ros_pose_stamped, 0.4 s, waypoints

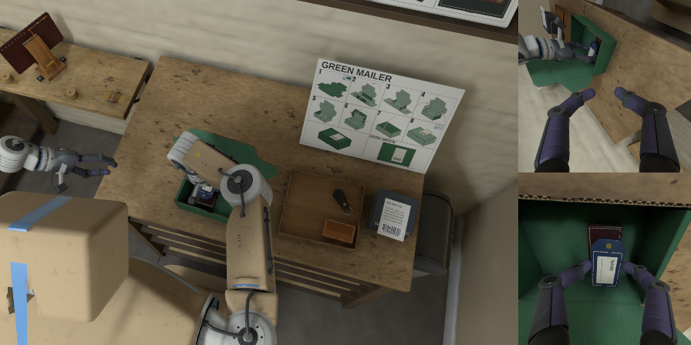R 416 -19 916, 13 -1 -99, 4 100 -1, 46, tips 0 -28 146, 0 34 147. L 340 227 1061, 35 -66 -67, -31 59 -74, 28, tips 0 23 146, 0 -22 147. Base. Camera 21 -300 2073, 38 11 -92, 28 -96 0
right_pose: {position: {x: 0.4160, y: -0.0191, z: 0.9155}, orientation: {x: 0.019, y: 0.998, z: -0.004, w: 0.063}}
right_gripper: {position: 0.0455}
right_thumb: {thumb_x: 0.0000, thumb_y: -0.0281, thumb_z: 0.1461}
right_index: {index_x: 0.0000, index_y: 0.0341, index_z: 0.1466}
left_pose: {position: {x: 0.3399, y: 0.2265, z: 1.0608}, orientation: {x: -0.220, y: 0.887, z: -0.394, w: 0.097}}
left_gripper: {position: 0.0280}
left_thumb: {thumb_x: 0.0000, thumb_y: 0.0229, thumb_z: 0.1460}
left_index: {index_x: 0.0000, index_y: -0.0218, index_z: 0.1466}
base: {forward: 0.0000, left: 0.0000, turn_left: 0.000}

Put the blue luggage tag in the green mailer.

right_pose: {position: {x: 0.4159, y: -0.0196, z: 0.8957}, orientation: {x: 0.017, y: 0.998, z: -0.002, w: 0.067}}
right_gripper: {position: 0.0311}
right_thumb: {thumb_x: 0.0000, thumb_y: -0.0232, thumb_z: 0.1451}
right_index: {index_x: 0.0000, index_y: 0.0267, index_z: 0.1457}
left_pose: {position: {x: 0.3399, y: 0.2266, z: 1.0609}, orientation: {x: -0.217, y: 0.887, z: -0.395, w: 0.098}}
left_gripper: {position: 0.0290}
left_thumb: {thumb_x: 0.0000, thumb_y: 0.0240, thumb_z: 0.1464}
left_index: {index_x: 0.0000, index_y: -0.0215, index_z: 0.1466}
base: {forward: 0.0003, left: -0.0005, turn_left: 0.000}
